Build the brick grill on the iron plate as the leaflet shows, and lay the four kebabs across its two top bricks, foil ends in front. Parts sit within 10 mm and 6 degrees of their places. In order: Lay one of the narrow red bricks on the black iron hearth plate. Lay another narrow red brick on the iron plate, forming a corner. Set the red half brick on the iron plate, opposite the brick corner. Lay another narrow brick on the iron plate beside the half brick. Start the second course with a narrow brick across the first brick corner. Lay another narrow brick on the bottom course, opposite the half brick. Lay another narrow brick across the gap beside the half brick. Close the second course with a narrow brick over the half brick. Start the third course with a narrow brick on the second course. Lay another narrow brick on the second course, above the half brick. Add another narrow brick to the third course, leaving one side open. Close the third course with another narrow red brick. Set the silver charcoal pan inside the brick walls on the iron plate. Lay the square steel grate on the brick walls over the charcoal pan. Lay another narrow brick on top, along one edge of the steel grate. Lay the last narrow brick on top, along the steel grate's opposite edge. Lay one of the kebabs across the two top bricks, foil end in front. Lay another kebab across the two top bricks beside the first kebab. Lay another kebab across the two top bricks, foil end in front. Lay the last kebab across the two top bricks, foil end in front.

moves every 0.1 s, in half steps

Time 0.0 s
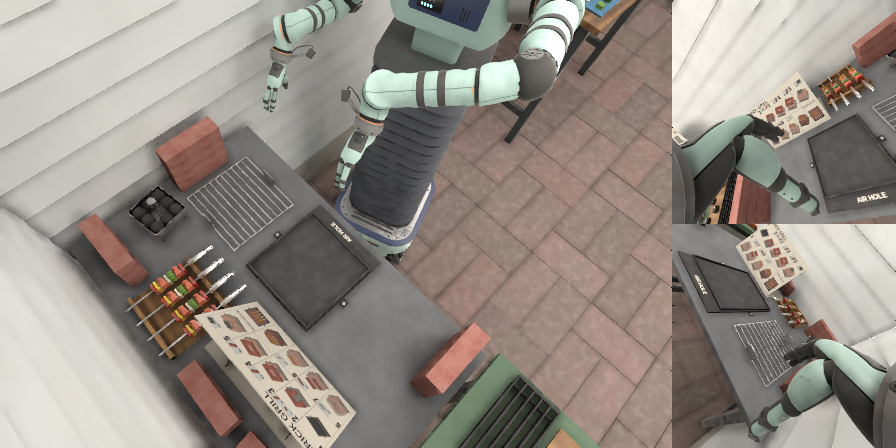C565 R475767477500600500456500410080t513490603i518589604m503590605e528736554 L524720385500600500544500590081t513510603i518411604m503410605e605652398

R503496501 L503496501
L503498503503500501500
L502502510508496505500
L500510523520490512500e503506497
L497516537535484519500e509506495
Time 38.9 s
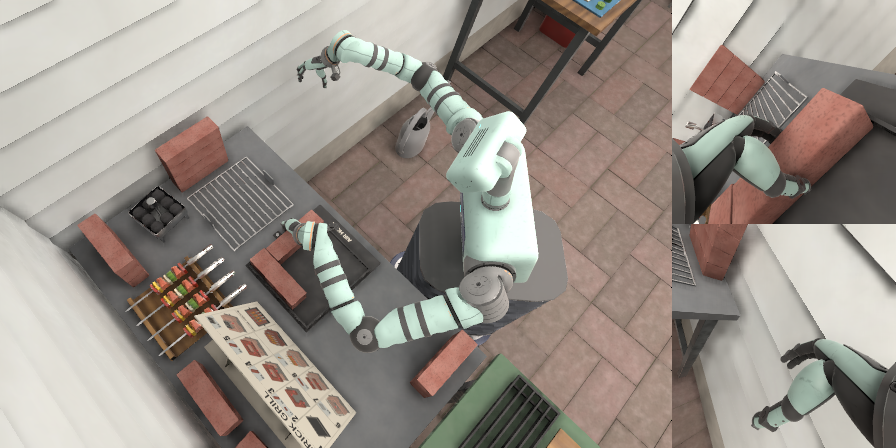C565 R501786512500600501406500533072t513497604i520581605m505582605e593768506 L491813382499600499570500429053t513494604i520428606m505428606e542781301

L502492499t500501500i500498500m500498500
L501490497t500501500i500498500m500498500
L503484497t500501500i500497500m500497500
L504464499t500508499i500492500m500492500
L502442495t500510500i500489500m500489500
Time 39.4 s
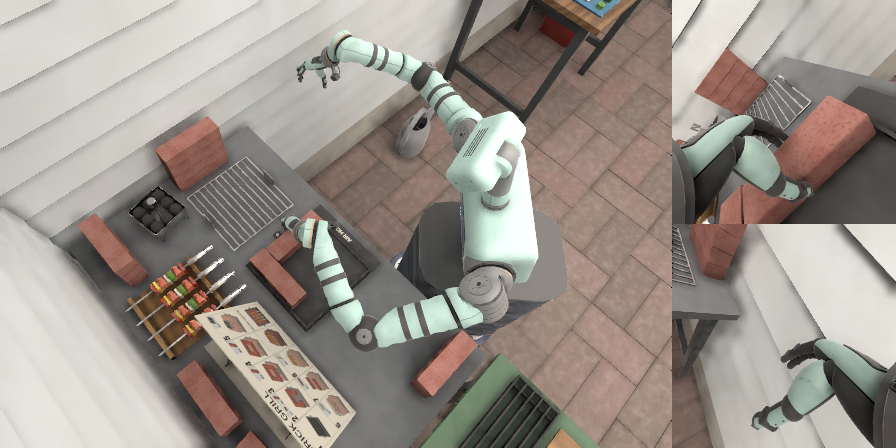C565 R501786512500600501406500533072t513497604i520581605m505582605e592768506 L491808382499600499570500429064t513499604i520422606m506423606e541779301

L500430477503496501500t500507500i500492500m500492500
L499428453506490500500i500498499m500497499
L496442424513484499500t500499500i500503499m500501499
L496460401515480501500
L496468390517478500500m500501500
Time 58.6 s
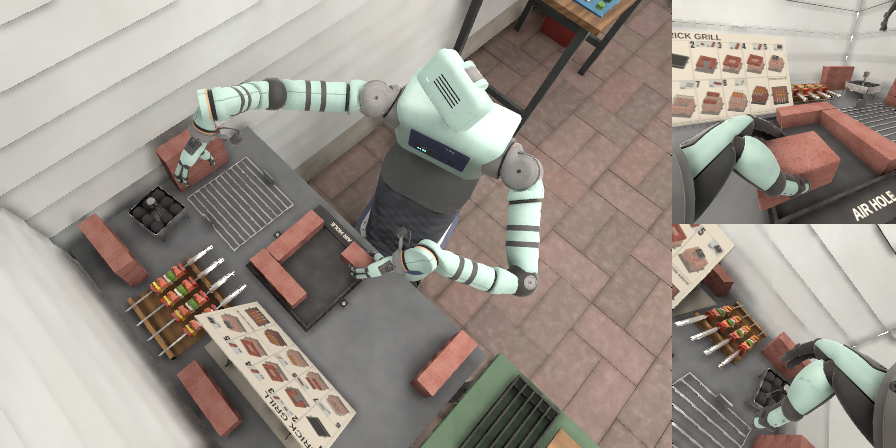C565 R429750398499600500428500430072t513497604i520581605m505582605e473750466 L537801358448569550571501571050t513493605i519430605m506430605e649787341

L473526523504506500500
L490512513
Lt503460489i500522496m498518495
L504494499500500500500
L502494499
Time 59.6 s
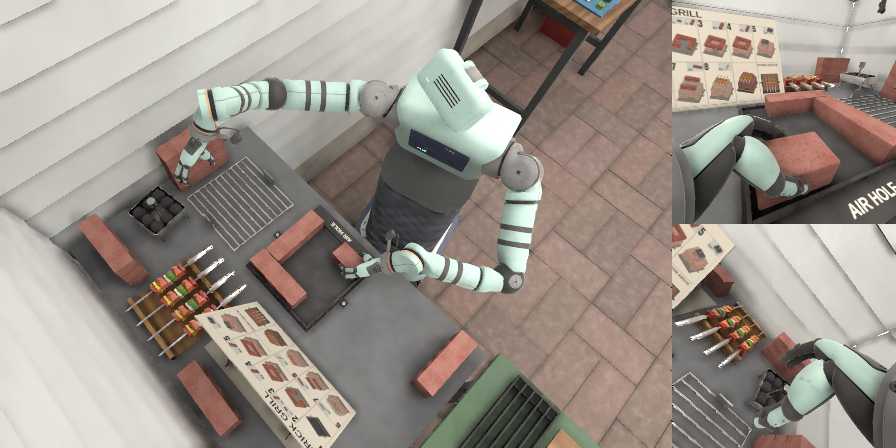C565 R429750398499600500428500430072t513497604i520581605m505582605e473750466 L533812361449568552572500569050t512493605i521430605m504430605e646794344

L506508500
hold
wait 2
L503500501t502479497i499511499m500509498
Lt499500500i499500500m500501500
L503498501t500501500i500499500m500499500
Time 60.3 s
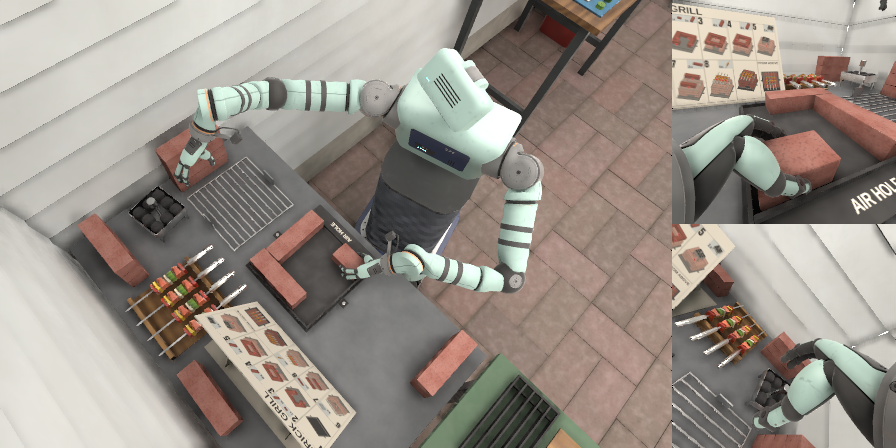C565 R429750398499600500428500430072t513497604i520581605m505582605e473750466 L533813361449568552572500569052t514494605i521429605m505429605e646795345

L503496501t499501500i500498500m499498500
L503492501t500501500i500498500m500498500
L503486501t500501500i500497500m500497500
L503466501t500508499i500492500m500492500
L504444499t500509499i500490500m501489500
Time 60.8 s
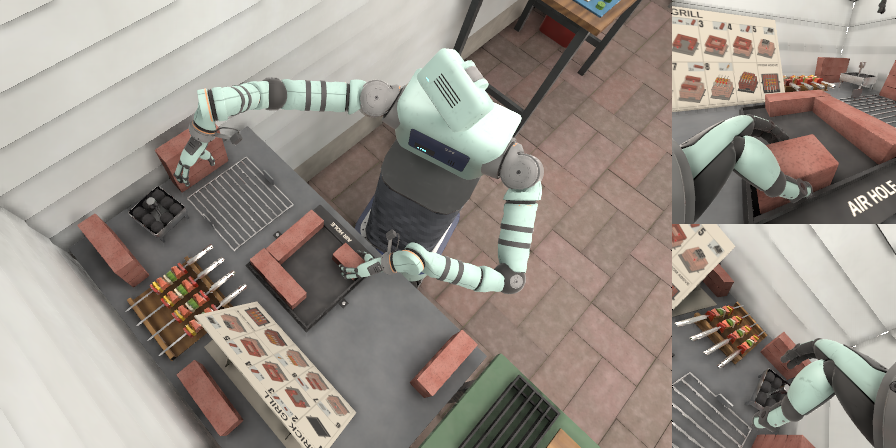C565 R429750398499600500428500430072t513497604i520581605m505582605e473750466 L533810361449568552572500570060t513498604i521425605m504425605e646793344

L511434489494506502500t500507500i500493500m501492500
L522438474488512502500t500502500m501497500
L540456454478524500500i499500500
L556474435468536500500
L562482427464542501500
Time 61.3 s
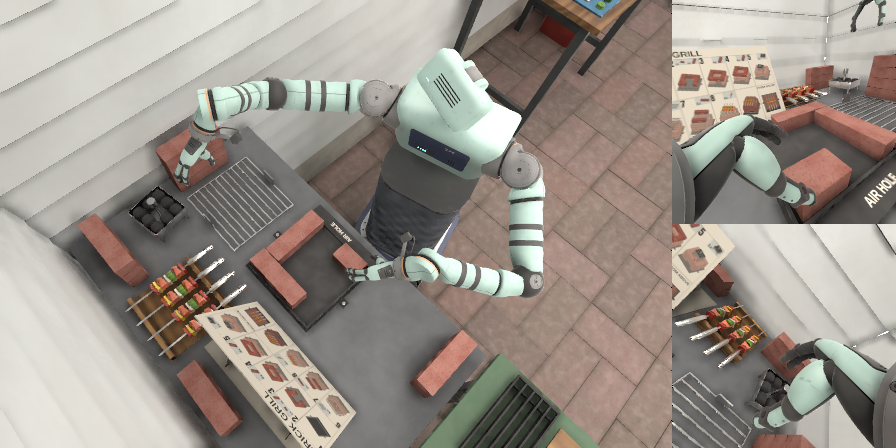C565 R429750398499600500428500430072t513497604i520581605m505582605e473750466 L542797352458576549583511555073t513504604i520418605m505418605e654779337

L565486423464542501500
L565488425462542502500
L564488428462542502500
L564488428462542502500
L566490427461542500500
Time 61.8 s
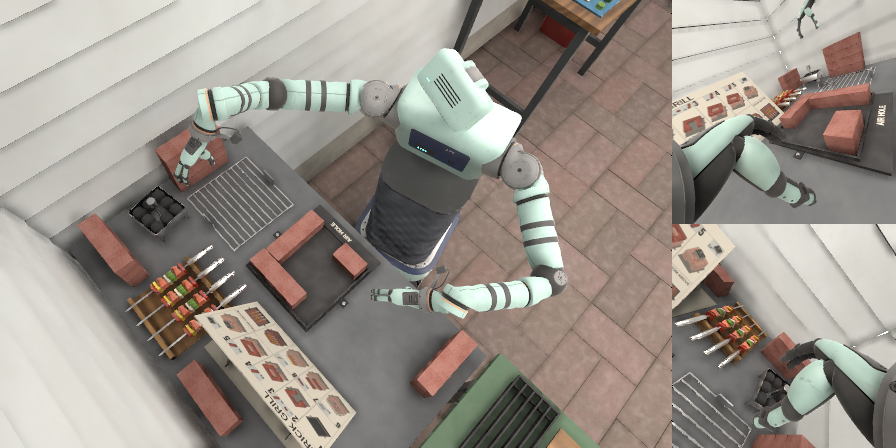C565 R429750398499600500428500430072t513497604i520581605m505582605e473750466 L560795330473591532596525512073t513504604i520418605m505418605e664773337

L566490427461542500500
L566490427463542499500
L566490427463542499500
L566490427461542500500
L566494427461542500500
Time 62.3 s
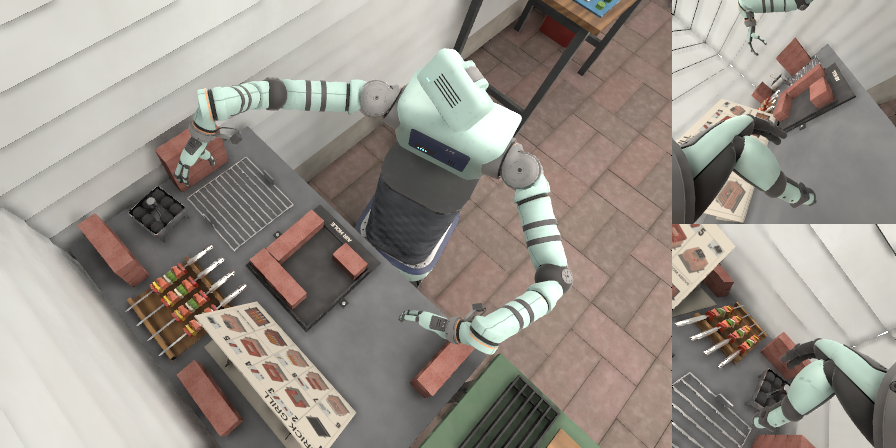C565 R429750398499600500428500430072t513497604i520581605m505582605e473750466 L578792309480598507591521466073t513504604i520418605m505418605e665770336

L567496429461542500500
L565500430461540498500
L561504431463538497500
L550506446471532498500
L535506463480522499500
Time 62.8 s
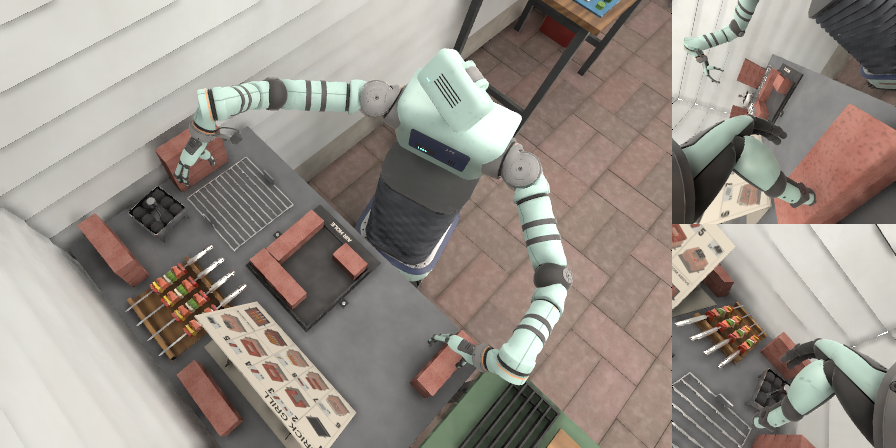C565 R429750398499600500428499430072t513497604i520581605m505582605e473750466 L594793290477596483572505431073t513504604i520418605m505418605e662767335

L518502480489510498500
hold
hold
hold
hold
L504498500
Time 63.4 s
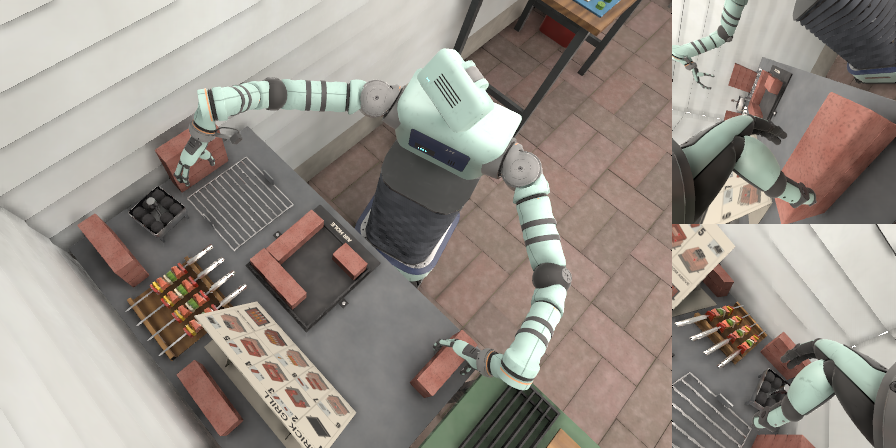C565 R429750398499600500428500430072t513497604i520581605m505582605e473750466 L596793288477595479569500428073t513504604i520418605m505418605e662766335

L504512500
L506536500498500501500
L506546500t500492500i500506500m500505500
L504542500t500487500i500511500m500511500
L503530501t500486500i500512500m500512500
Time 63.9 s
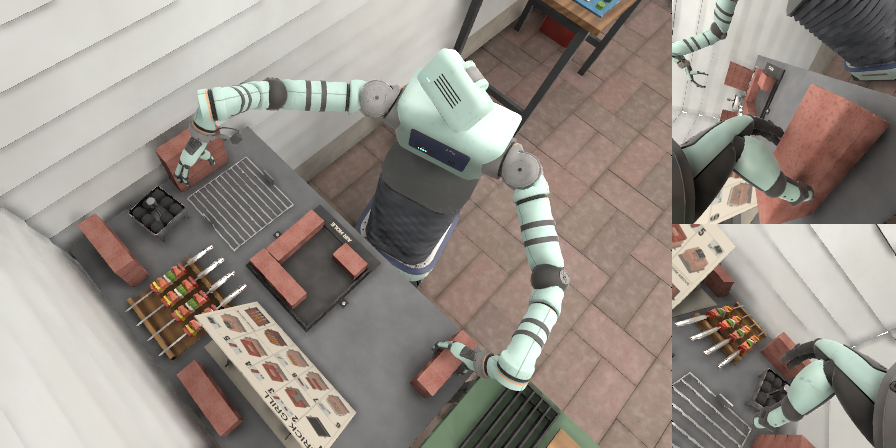C565 R429750398499600500428500430072t513497604i520581605m505582605e473750466 L597802287477595478569500428062t513498604i520423605m505422605e663771336

Lt500488500i500512500m500512500
Lt500498500i501500500m500501500
L503500501t501484499i500506500m500505499
Lt502469494i499513499m500512497
Lt503459489i498519498m500517496
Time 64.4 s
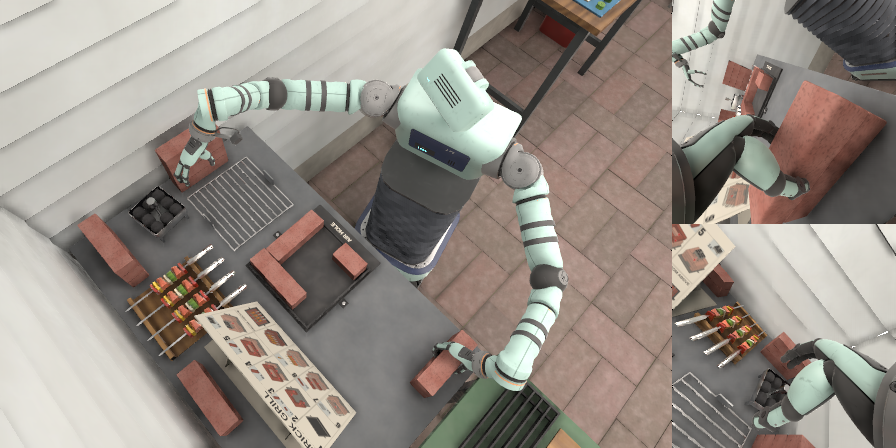C565 R429750398499600500428500430072t513497604i520581605m505582605e473750466 L597804288477595478569500428051t513492604i520428605m505428605e663772336

Lm500517496
Lt504460488i499521497m499519495
Li499521497
hold
L501494502
L499474503
L491450505
L471444520
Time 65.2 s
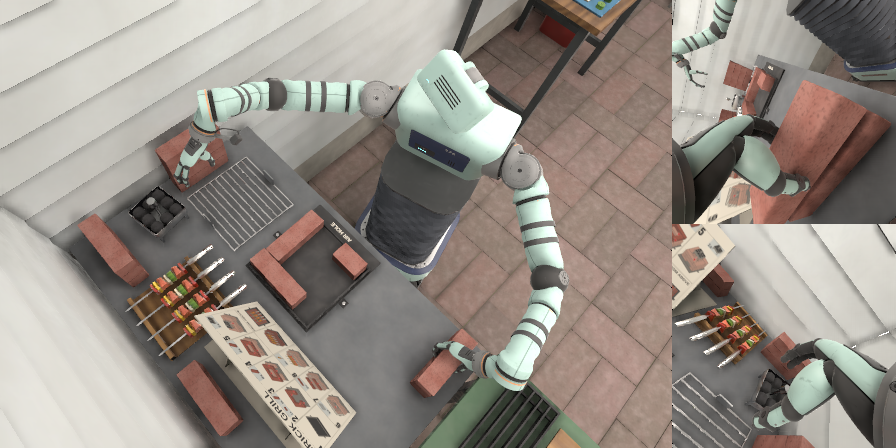C565 R429750398499600500428500430072t513497604i520581605m505582605e473750466 L596800288478595478569500428051t514491605i520428605m505428605e662770336

L449452539
L427472550
L416488554
L413494557
L411494558
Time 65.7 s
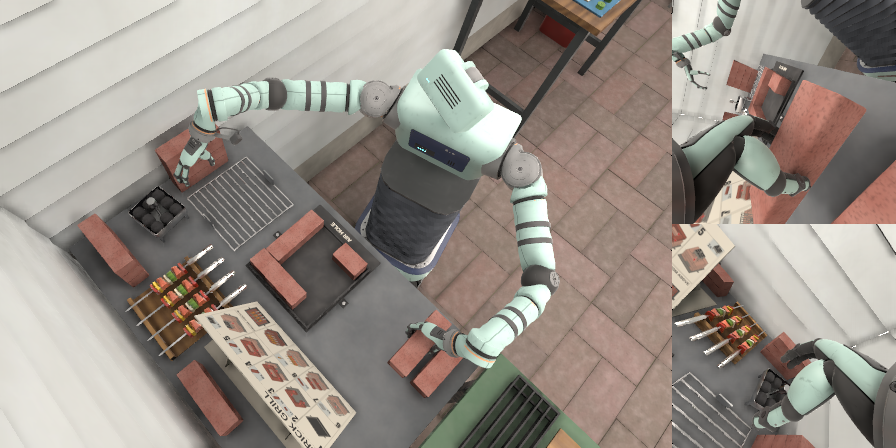C565 R429750398499600500428500430072t513497604i520581605m505582605e473750466 L576795300478595478569499428051t514491605i520428605m505428605e654770335

L413494557
L414494559
L414494559
L411494558
L411494558
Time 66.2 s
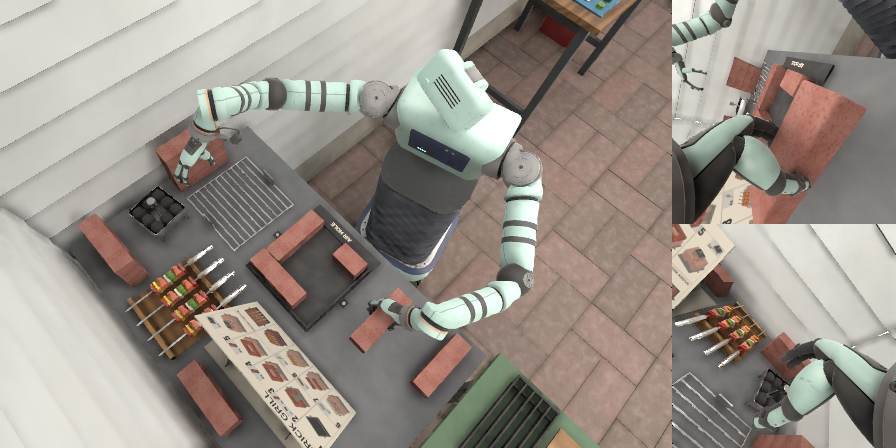C565 R429750398499600500428500430072t513497604i520581605m505582605e473750466 L550796316478595478569500428051t514491605i520428605m505428605e638772336

L412494560t501461488m500519496
L414494559501500502500
L413492557
L415492557500500500500
L418492555
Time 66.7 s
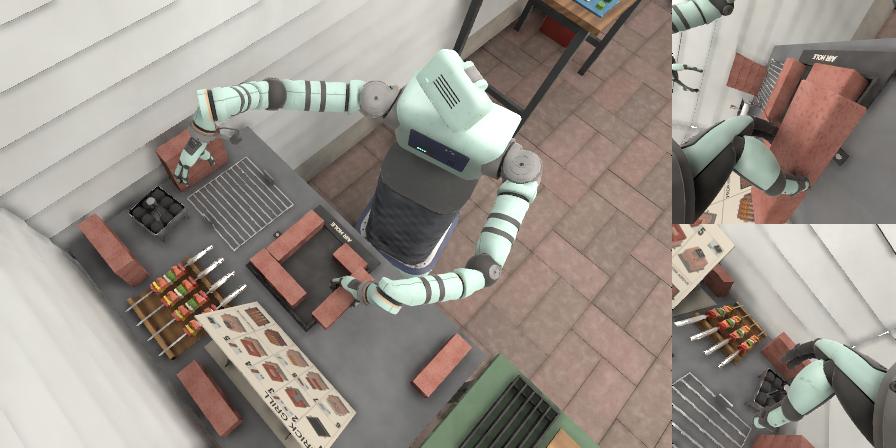C565 R429750398499600500428500430072t513497604i520581605m505582605e473750466 L525797331478595479569500428051t514491605i520428605m506428606e617770343

L436494544
L457492532
L481490516
hold
hold
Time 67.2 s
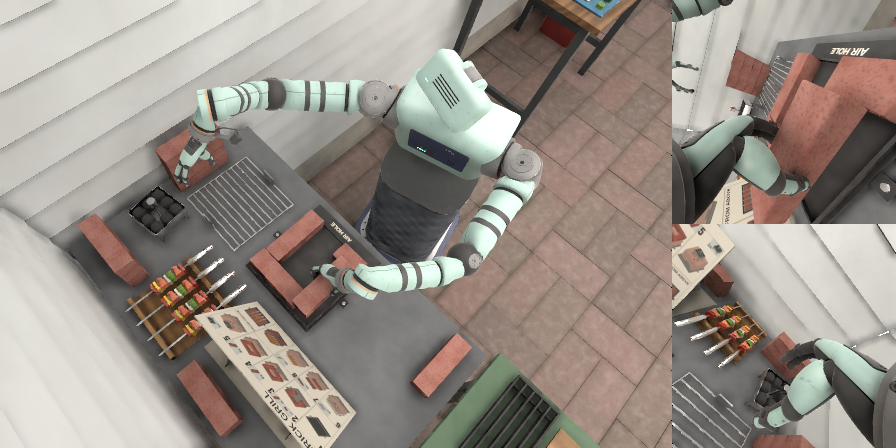C565 R429750398499600500428500430072t513497604i520581605m505582605e473750466 L513797338478595479569500428051t514491605i520428605m506428606e606768348

hold
hold
hold
hold
L507490502
hold
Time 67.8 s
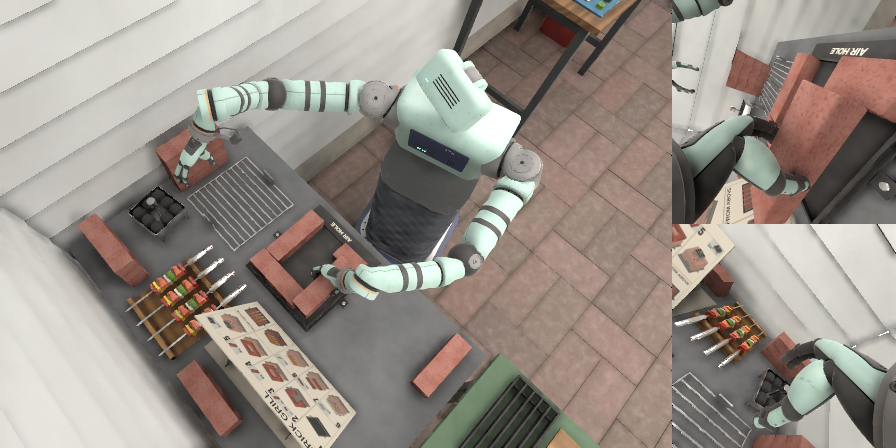C565 R428750398499600500428500430072t513497604i520581605m505582605e473750466 L514797338478595479569500428051t514491605i520428605m506428606e607768348

hold
hold
L503520503499502503500
L503550501500502504500
L504560499e496528512
L504556499e492522514
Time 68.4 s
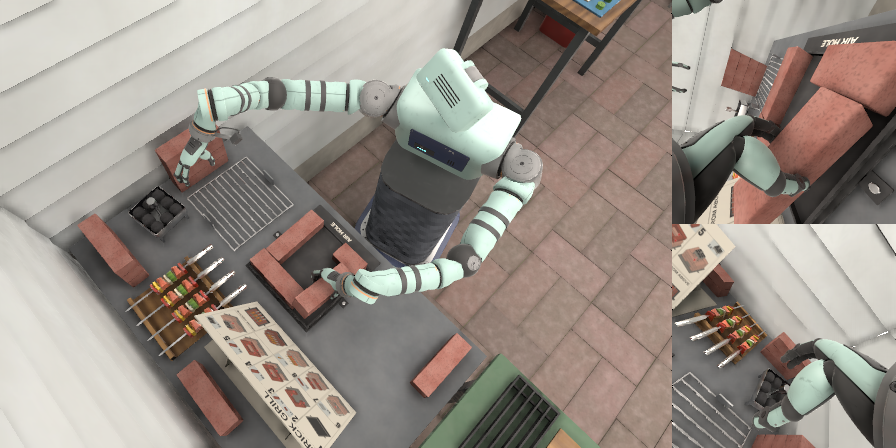C565 R429750398499600500428499430072t513497604i520581605m505582605e473750466 L513806338475595479568502427051t513492604i520428605m505429605e608773349

L502548499e490518513
L499550498e487518511
L500538496e490512508
Le491508505
hold
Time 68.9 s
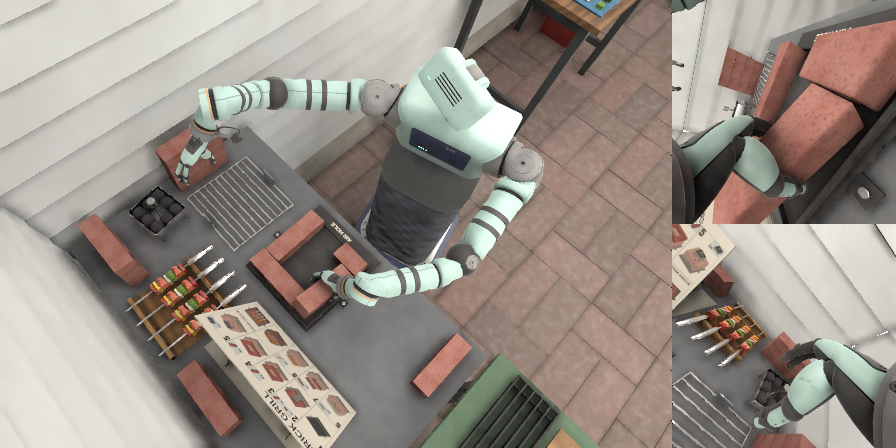C565 R429750399499600500428499430072t513497604i520581605m505582605e473750466 L514811338474595480568503427051t510492604i520429605m505429605e607776350

hold
L500514496
L501506497499500498500
L502500499
L502494499
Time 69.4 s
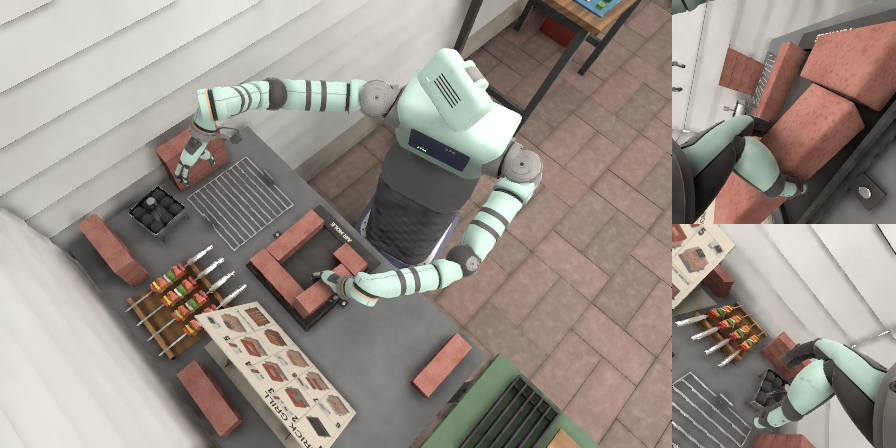C565 R429750398499600500428500430072t513497604i520581605m505582605e473750466 L513810338474595480568503427051t511492604i520429605m506429605e608776350

L503490501500500500500
L505488502
L505486502
L505486502498500501500
hold
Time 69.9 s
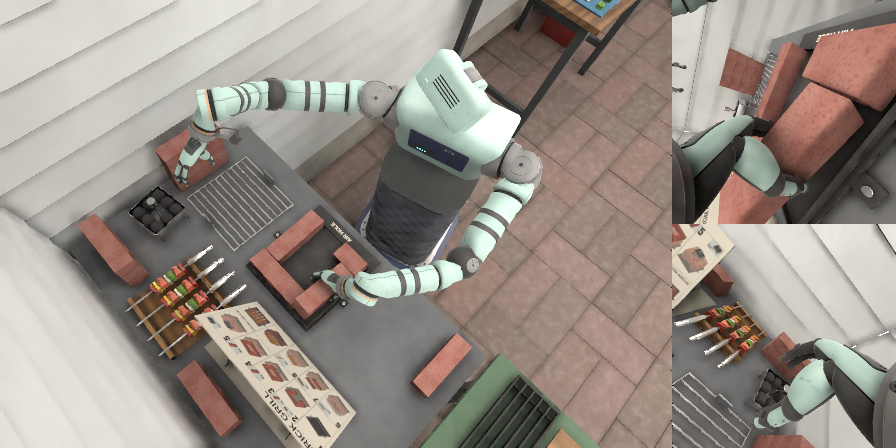C565 R428750398499600500428500430072t513497604i520581605m505582605e473750466 L513809338474594479568503427051t512492604i521428605m506429605e608776349

hold
hold
L500486504487500501500
L494482507477500502500
L489484515484498502500t502460488i498520497
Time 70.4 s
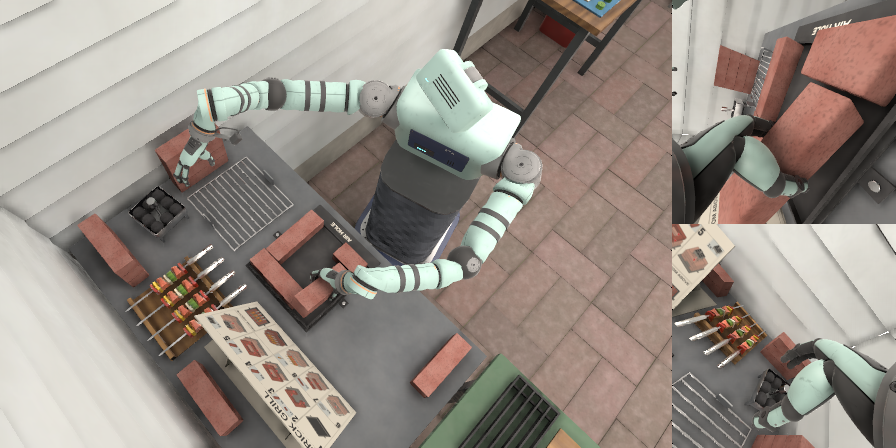C565 R429750398499600500428500430072t513497604i520581605m505582605e473750466 L512808338474592470568496427051t512492604i521428605m506429606e609775349

L483490524
L482494526
L485496523
L491500516
L498504507
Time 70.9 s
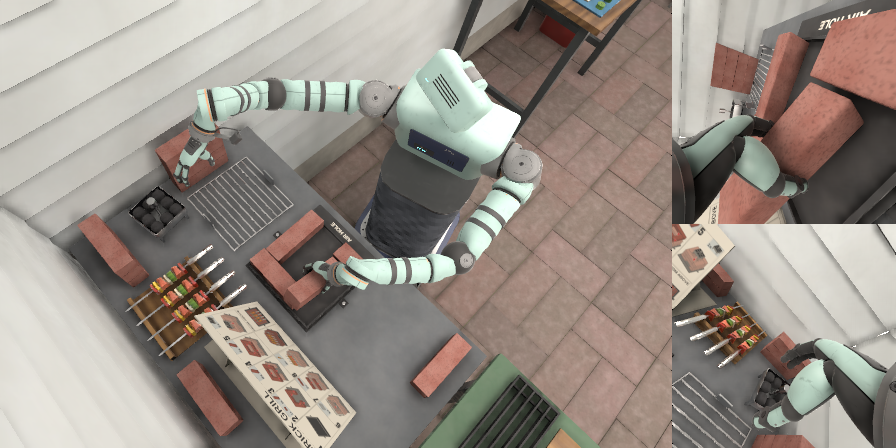C565 R428750398499600500428500430072t513497604i520581605m505582605e473750466 L507809343474592469569495428051t512492604i521428605m506428606e605775352

L503500503
L505496502
Lt501460488m499519495
hold
L503500501t501469493i499515498m500514496
L503502501t500489499i500505500m500505499
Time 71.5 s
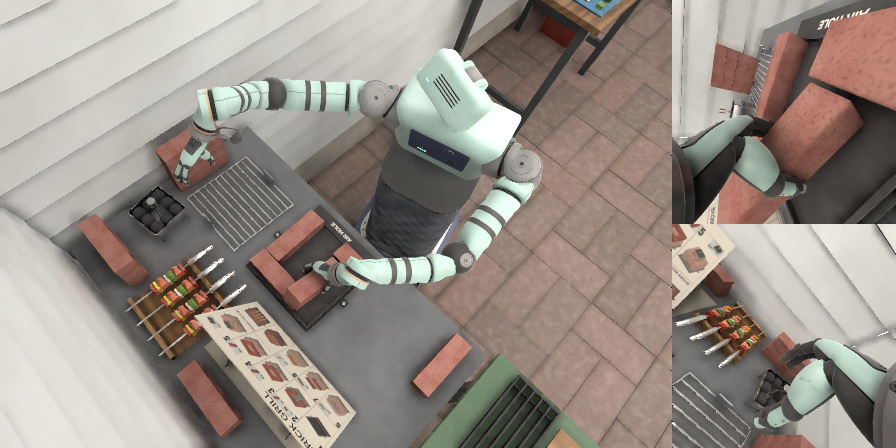C565 R429750398499600500428500430072t513497604i520581605m505582605e473750466 L507810343474591469569496428051t511492604i520428605m506428605e605775352

Lt501501500i500499500m500499500
Lt501501500i500499500
L502498499t501502500i500498500m500498500
Lt501501500i500498500m500498500
L504494500499500503500t501505500i500494500m500494500
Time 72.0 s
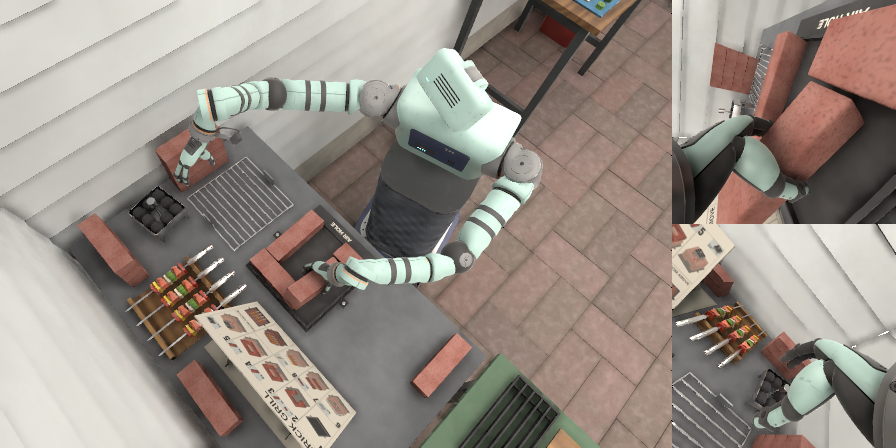C565 R429750398499600500428500430072t513497604i520581605m505582605e473750466 L507810343474591469569495428057t512495604i521426605m506426605e604775352

L505486502491500514500t501510500i500490500m500490500e518504486
L506482504482502526500
L508482503479502529500t501505500i499496500m500496500
L506484504482500526500i499501500m500501500
L503490503489500517500t500499500
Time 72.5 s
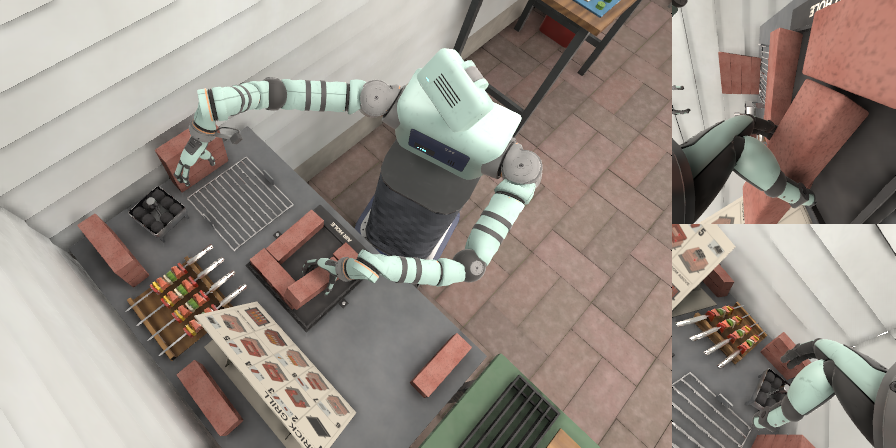C565 R429750398499600500428500430072t513497604i520581605m505582605e473750466 L507806343456579457569499428075t513504604i520417605m506417605e614780348

Lm500501500
hold
L503496501
Lt500496500i500503500m500502500
L504494500500502500500t500490500i500508500m500508500
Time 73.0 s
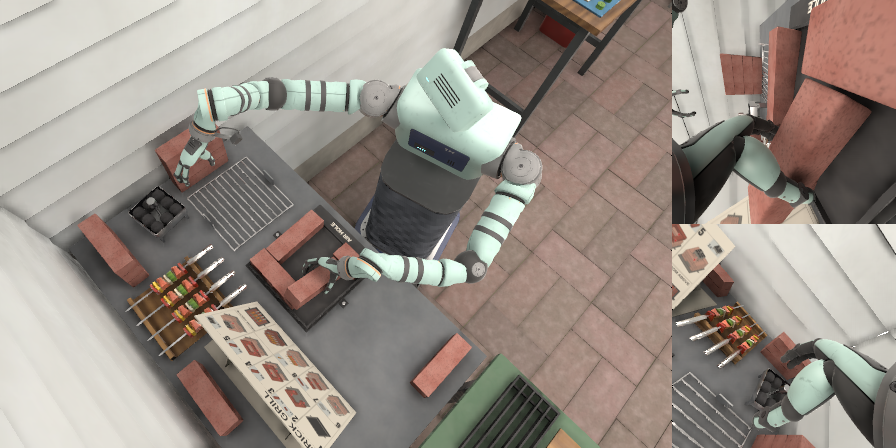C565 R429750398499600500428500430072t513497604i520581605m505582605e473750466 L507806344454577456569500427069t513502604i520420605m506419605e614781348

L505494502t500493500i500505500m500505500
L505496502503502501500t500494500i500505500m500505500
Lt500494500i500505500m500505500
L502498499500500500500t500494500
Lt500499500i500505500m500505500
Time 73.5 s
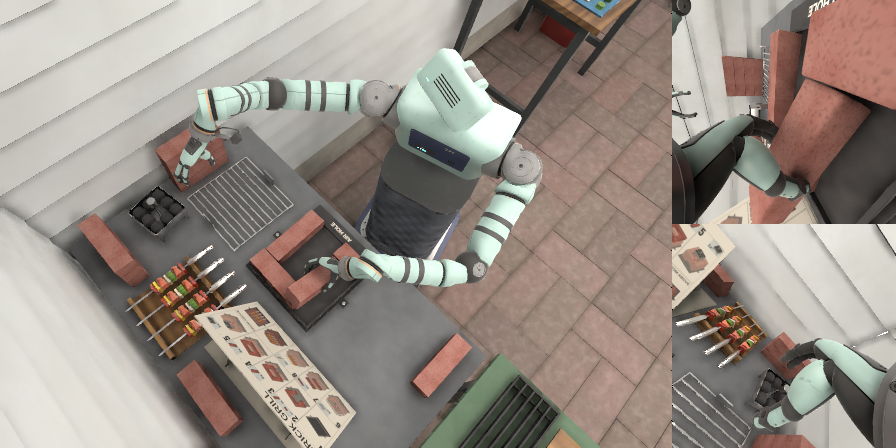C565 R429750398499600500428500430072t513497604i520581605m505582605e473750466 L508806344453577457568500427054t513494604i520427605m506427606e615781347

Lt500493500i500503500
Lt501478498i499510500m499510499
Lt502464492i499516498m499516496
Lt503460489i498519497m499518495
Li498520497m499520495
Lt503461489i498521497
L503496501
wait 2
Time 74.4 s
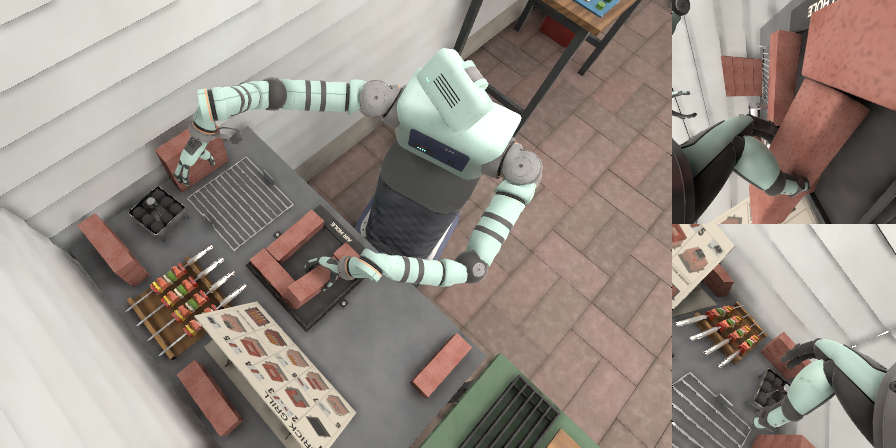C565 R429750398499600500428500430072t513497604i520581605m505582605e473750466 L508806344454577457568500427051t513491605i519428605m505428605e615781347

L503486497
L503474492504500499500
L508470488510500492500
L516470485515500483500t499461488m500519495
L519472482520498479500
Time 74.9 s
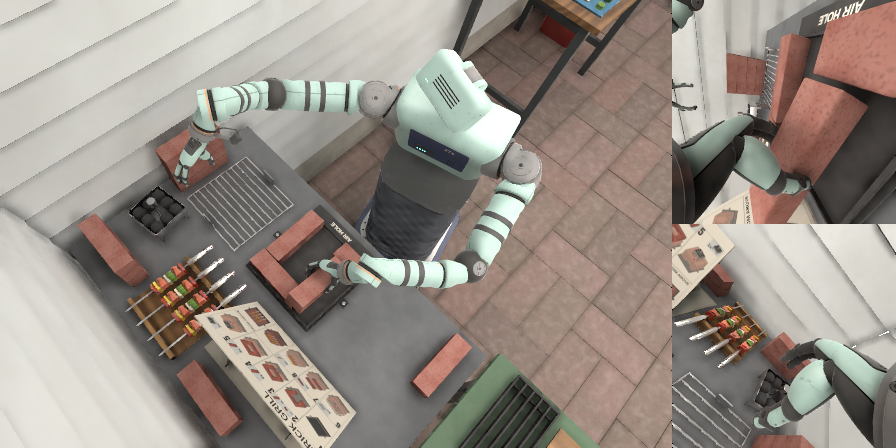C565 R428750398499600500428500430072t513497604i520581605m505582605e473750466 L509802340461585464568500427050t516492605i519428605m505429605e613776346

L521468481521498477500
L521470481520500479500
L517476483517500483500
L513482489512498487500
L509484496507498491500t499461488i499520497
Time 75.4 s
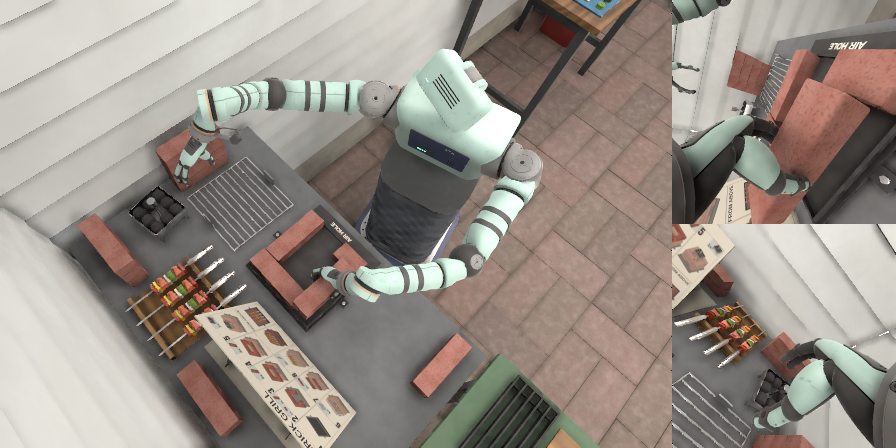C565 R428750398499600500428500430072t513497604i520581605m505582605e473750466 L513798336477595478569500427050t514492605i520428605m506429605e608767347

L508488499
L504490500500500500500
hold
hold
L506516504500498496500
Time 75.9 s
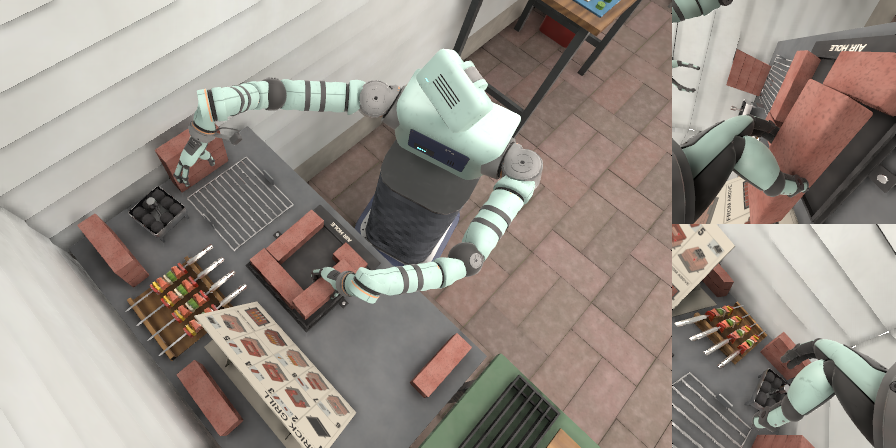C565 R429750398499600500428500430072t513497604i520581605m505582605e473750466 L514798336478595479569500428050t512491605i520428605m506428605e607766348

L506540504502494493500
L503554503
L503554503
L503542503500500500500
L503522501
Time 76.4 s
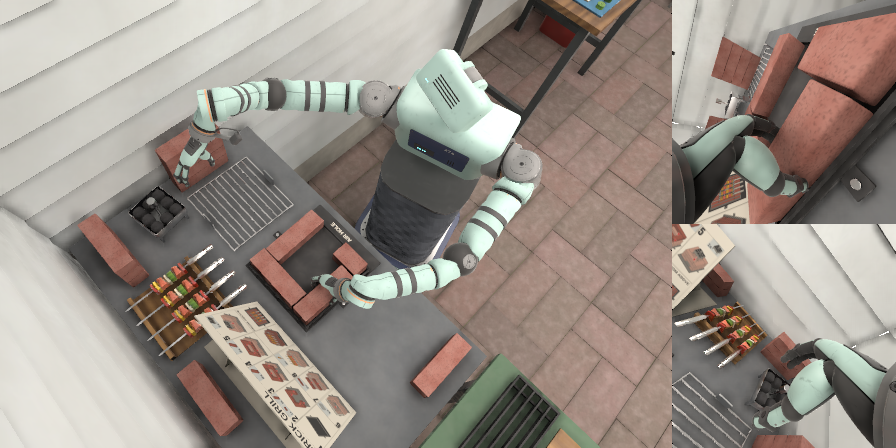C565 R428750398499600500428500430072t513497604i520581605m505582605e473750466 L514813336481596479571499429050t512491605i520428605m506428605e606773350

L503504501
hold
Lt504461488
hold
L501500502t502470494i499515499m499515497
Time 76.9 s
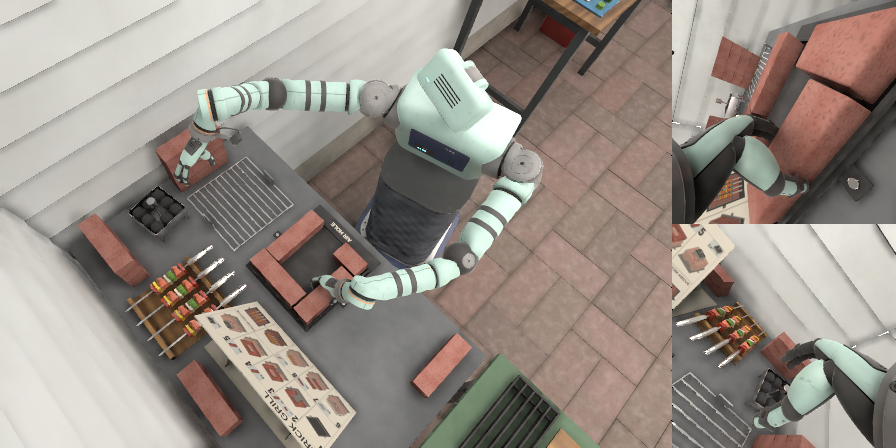C565 R429750398499600500428500430072t513497604i520581605m505582605e473750466 L514814336481596479571499429051t512492605i520429605m506429605e605774351

Lt500489499i500505500m500505499
L503498503t499500500i500499500m500499500
L503496503t500501500i500498500m500498500
L503494501t500501500i500497500m500497500
L503492501i500497500m500497500
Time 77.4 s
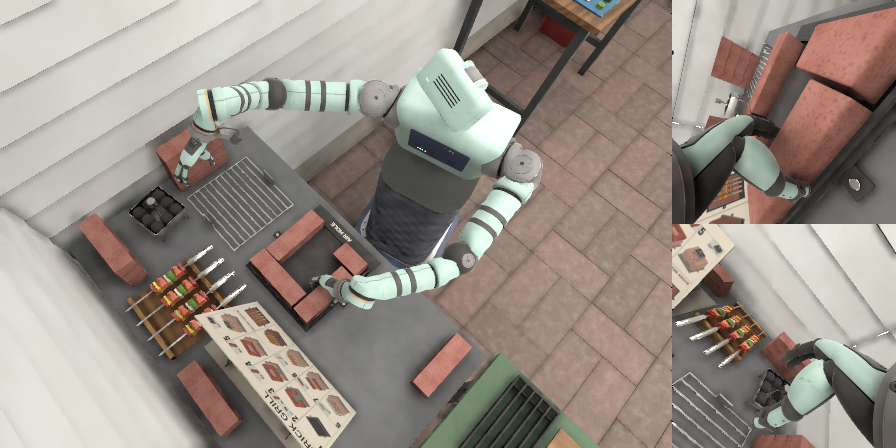C565 R429750398499600500428500430072t513497604i520581605m505582605e473750466 L513813336481596479571499429057t512496604i520427605m506426605e605774351

L503486501t500504499i500494500m500494500
L503466501t501510499i500490500m500490500
L504444505t501511499m500491500
L511422513t501506500i500496500m500495500
L518408525t501501501i500501500m500501500
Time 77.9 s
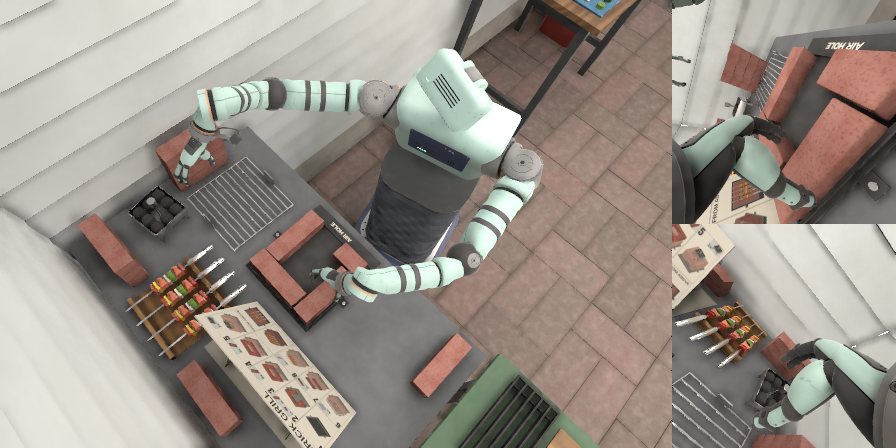C565 R429750398499600500428500430072t513497604i520581605m505582605e473750466 L515800338481596479571498429076t512506604i520417605m506416605e606769349

L530412544t500498501e527464475
L538422558
L542428565
L543428567t500499500
L542428565
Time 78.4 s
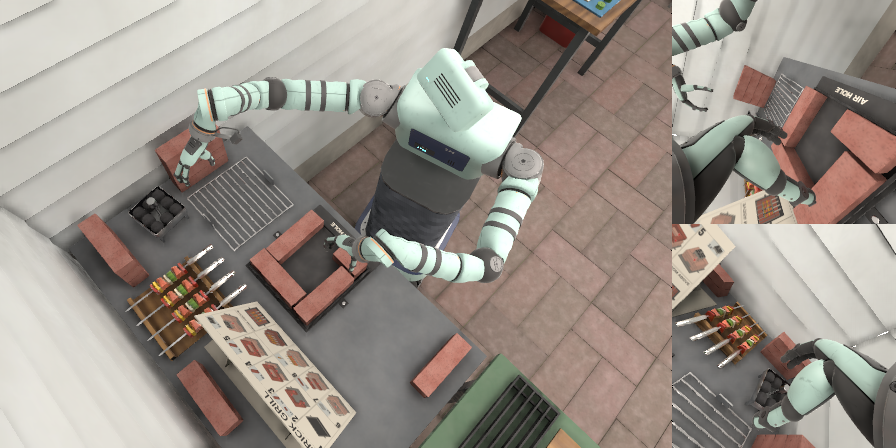C565 R429750398499600500428500430072t513497604i520581605m505582605e473750466 L524779354481596478571498429072t512503605i520419605m506418605e616760341

L539432562
L532444550
L522460534
L513478516
hold
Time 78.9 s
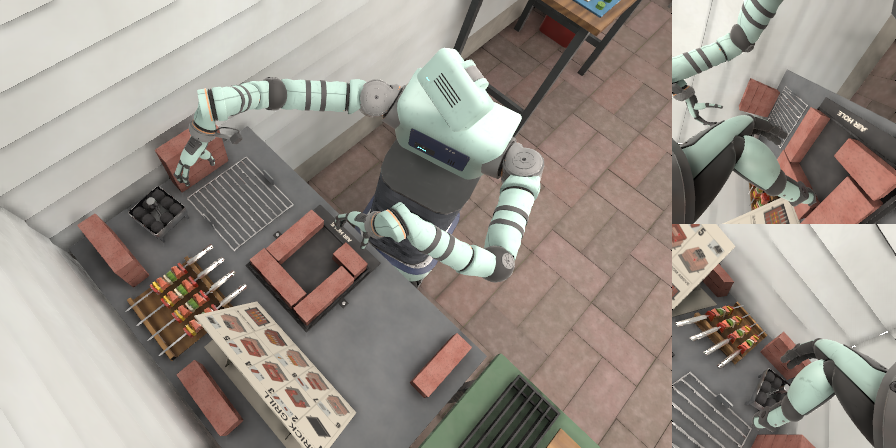C565 R429750398499600500428500430072t513497604i520581605m505582605e473750466 L530768364481596479571498429072t513503605i520419605m506418605e619752339

L503498501
hold
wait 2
R503498501
R503500501 L502500499
Re502494506 Le497492510
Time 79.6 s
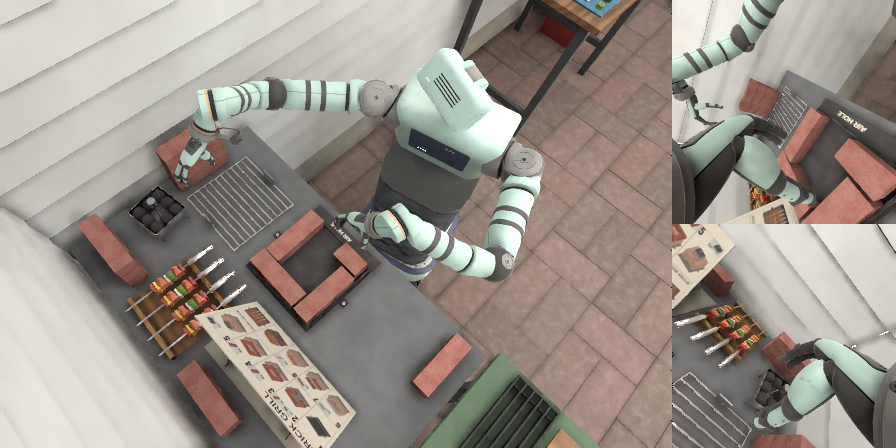C565 R428751398499600500428500430072t513497604i520581605m505582605e473750466 L530769364482596479571498429072t513503605i520419605m506418605e619753339

R504498499e505488509 Le501486513
Re507484512 L505498502e502484516
Re508486510 Le501488519
Re509482512 Le502482521
Re509480512 Le502482521
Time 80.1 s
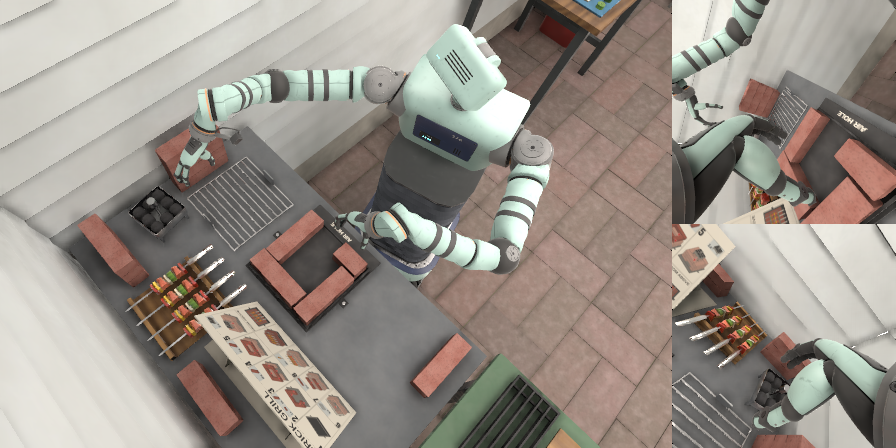C565 R429751398499600500428499430072t513497604i520581605m505582605e475745469 L530768364481596479571498429072t513503605i520419605m506418605e622748343

R503500501e509480512 Le502482521
Re511478511 Le502480521
Re510480509 L503498501e502480521
R504496500e509480507 Le499482520
Re509484507 Le498484518
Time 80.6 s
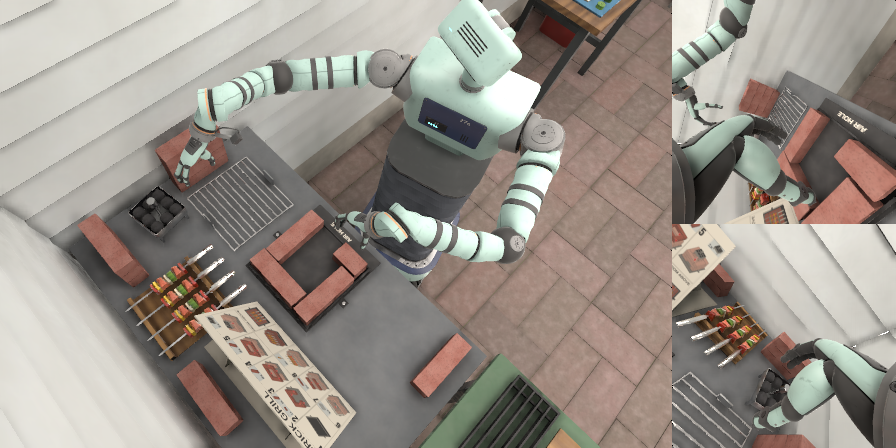C565 R429750398499600500428500430072t513497604i520581605m505582605e478739472 L530768364481596479571498429072t513503605i520419605m506418605e624743348

Re507486506 L504496500e498484516
R502496499 Le498488511
R503494501 L503496501
hold
L502496499
